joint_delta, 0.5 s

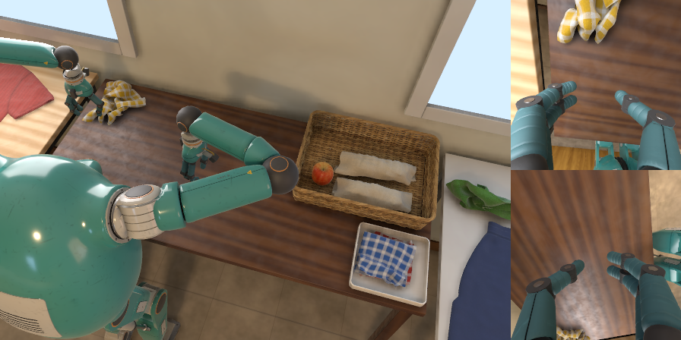R joints 75 80 -60 135 91 -87 -94, 334 -237 940, 0 0 -100, -97 25 0, 32, tips 0 -26 146, 12 24 146, -12 24 147. L joints 109 65 -106 102 -77 66 -31, 476 222 919, 0 0 -100, 10 -99 0, 56, tips 0 37 146, 12 -36 146, -12 -36 146. Torso joints 469. Base. Camera -381 -610 2050, 56 15 -81, 28 -96 2

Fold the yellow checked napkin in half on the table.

R502501501501501499500501t500500500i500500500m500500500 L430512515359510499127501t500500500i500500500m500500500 T499 B500500500
